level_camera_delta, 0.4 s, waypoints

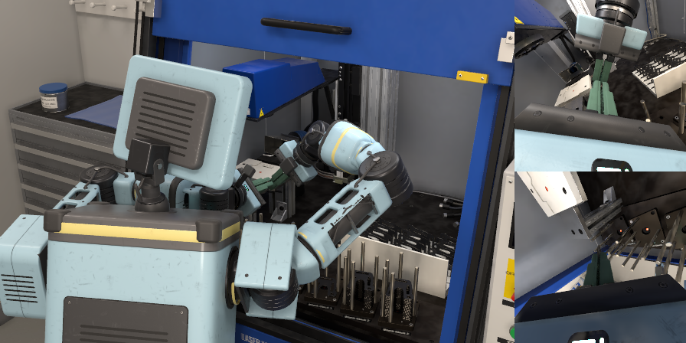R 20 833 1782, -64 72 27, 53 66 -53, 2. L 4 808 1735, 61 13 78, 53 67 -52, 2. Base. Camera 1083, -1 41 91, 100 2 0

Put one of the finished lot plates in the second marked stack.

R500499500500500500523 L500501500500500500498 B500500500
